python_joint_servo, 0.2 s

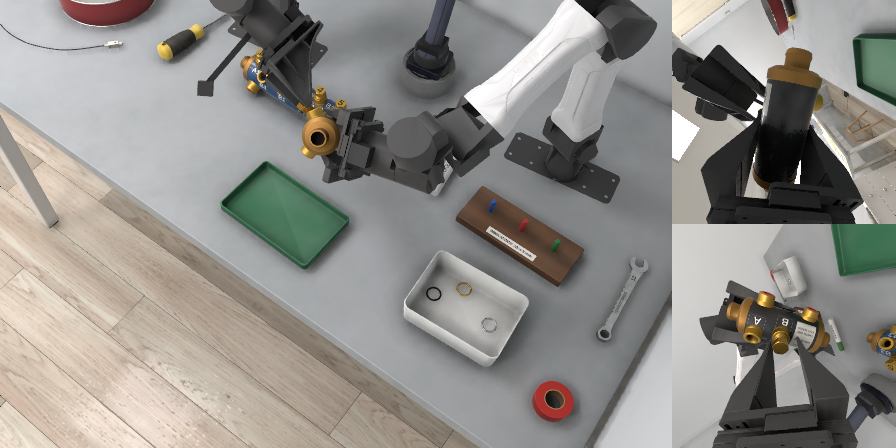R joints 23 -22 126 28 39 -112, 334 -69 1002, 13 90 -42, -27 -37 -89, 32. L joints 27 6 119 -16 29 33, 343 -23 979, 1 -99 -15, 66 12 -75, 52. Camera 940 320 1836, -46 -25 -85, -50 86 2
right.servo_j([0.396, -0.388, 2.193, 0.493, 0.676, -1.961])
right.gripper.move(0.032)
left.servo_j([0.468, 0.097, 2.079, -0.280, 0.503, 0.567])
left.gripper.move(0.052)

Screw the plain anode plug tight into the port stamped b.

right.servo_j([0.395, -0.392, 2.197, 0.489, 0.676, -1.999])
left.gripper.move(0.042)
